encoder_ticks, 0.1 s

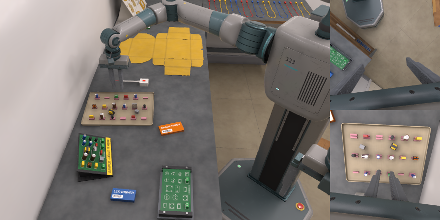R joints 107 96 -114 92 -91 83 -42, 391 -722 111, 0 2 -100, 61 -79 -1, 27. L joints 115 43 -95 105 111 -97 63, 558 225 362, 0 0 -100, 0 100 0, 128. Torso joints 698. Base. Camera 1044 204 992, -53 -50 -68, -69 73 1
3270,3145,746,3094,1009,2990,1576,27,3356,2539,965,3246,3307,948,2760,128,698,0,0,2048

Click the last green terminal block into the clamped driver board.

3230,3131,708,3018,1024,2913,1451,27,3356,2539,965,3246,3307,948,2760,128,698,0,0,2048
